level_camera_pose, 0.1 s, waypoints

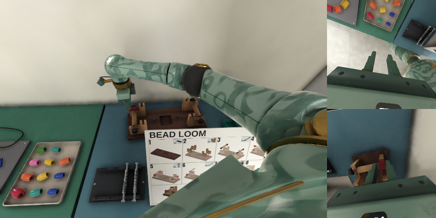R -163 504 440, 0 100 0, -16 0 99, 24. L -422 300 25, 3 100 -6, 98 -2 18, 32. Base. Head -31 50. Camera 610, 0 77 64, 100 0 0
R459626360500600500484500599024 L394575256503600494598498518032 B500500500 E500500

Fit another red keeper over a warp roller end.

R479619360500600500499500600025 L395575256 E495495
